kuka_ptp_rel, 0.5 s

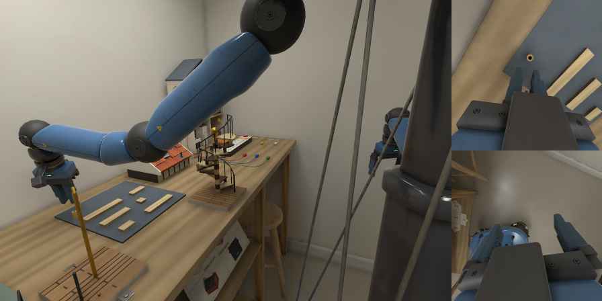R joints 17 3 111 0 -103 -16, 462 -332 828, 16 -5 -99, -1 -100 5, 94. L joints 74 44 55 14 -96 -74, 304 789 880, 24 -1 -97, -5 -100 0, 19. Torso joints 652. Base. Camera -408 331 1235, 95 -4 -31, -6 -100 -4

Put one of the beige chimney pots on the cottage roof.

L: PTP_REL {A1 1.83, A2 -0.92, A3 5.28, A4 0.58, A5 -9.07, A6 -19.81}
L: GRIP(36.0)
